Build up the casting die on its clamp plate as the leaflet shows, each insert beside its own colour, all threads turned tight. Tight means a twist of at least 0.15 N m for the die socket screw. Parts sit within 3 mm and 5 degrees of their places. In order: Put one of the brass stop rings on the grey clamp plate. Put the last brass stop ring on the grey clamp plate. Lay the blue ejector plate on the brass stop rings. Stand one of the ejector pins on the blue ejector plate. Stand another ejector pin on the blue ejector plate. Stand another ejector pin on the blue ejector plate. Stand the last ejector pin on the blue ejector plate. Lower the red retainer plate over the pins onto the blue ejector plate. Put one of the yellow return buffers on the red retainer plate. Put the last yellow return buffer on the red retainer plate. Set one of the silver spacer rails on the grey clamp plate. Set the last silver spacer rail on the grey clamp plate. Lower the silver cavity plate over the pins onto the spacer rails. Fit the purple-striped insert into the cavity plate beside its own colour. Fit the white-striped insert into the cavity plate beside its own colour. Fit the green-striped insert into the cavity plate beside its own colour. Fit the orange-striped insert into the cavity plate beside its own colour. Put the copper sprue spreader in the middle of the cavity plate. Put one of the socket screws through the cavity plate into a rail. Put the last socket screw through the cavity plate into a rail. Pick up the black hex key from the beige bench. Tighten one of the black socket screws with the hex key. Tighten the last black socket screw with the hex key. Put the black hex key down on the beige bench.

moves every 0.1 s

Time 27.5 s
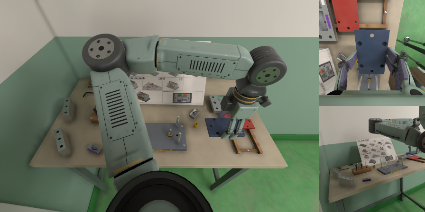C549 R556605318500600500499500400076e469546326 E500549

R448494503
R447494504
R447494504
R448494503
R448495503
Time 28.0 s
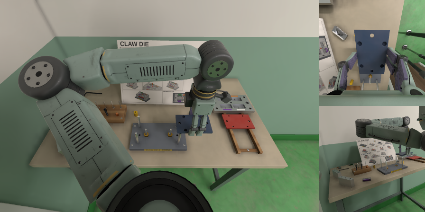C549 R527603320500600500499500400076e440551310 E500549

R447496504
R448497504
R450500503e467504453
R455505503e473502455
R468512502e482507469
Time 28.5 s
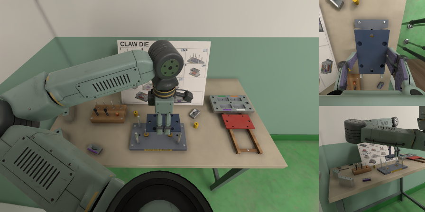C549 R501604322500600500499500400076e421556287 E500549

R482518501
R493520501
R499518501
R500510500
hold
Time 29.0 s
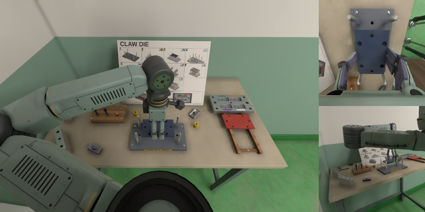C549 R498613322500600500499500400076e417562283 E500549

hold
hold
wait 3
R501502500
R501506500
R501508500
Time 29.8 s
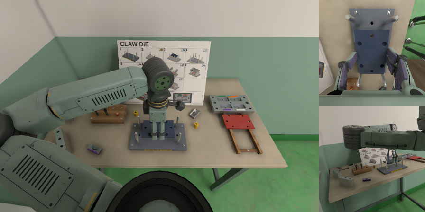C549 R498615322500600500499500400076e417563283 E500549

R500509500
R500514500
R500518500
R500515499
R500508499
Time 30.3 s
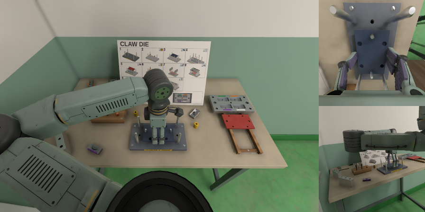C549 R498624322500600500499500400076e417567283 E500549

R500502500
R500499500
hold
hold
R500501500500500500510
R500501500500500500508
